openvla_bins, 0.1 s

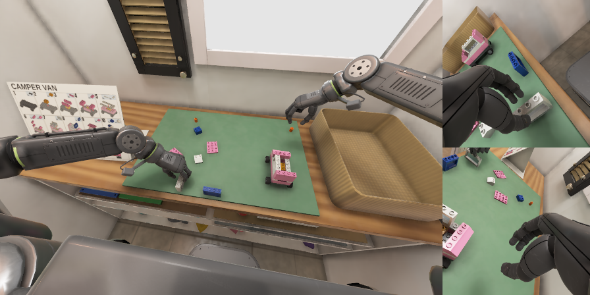R 271 -95 530, 1 62 78, -95 -24 20, 28, tips 13 19 104, 20 59 105, 5 59 105, -8 34 56, -18 33 50. L -150 105 524, 1 62 78, -99 -10 9, 26, tips 12 -20 104, 20 -59 106, 5 -59 106, -8 -34 56, -18 -33 50. Base. Head 8 51. Camera 538, 0 -62 -78

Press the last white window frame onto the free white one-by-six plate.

128 128 128 128 128 128 89 128 128 128 128 128 128 128 128 128 128 128 128 128 128 128 128 129 130 128 128 128 54 128 124 127 128 131 128 128 130 128 128 128 127 128 128 127 128 128 128 128 128
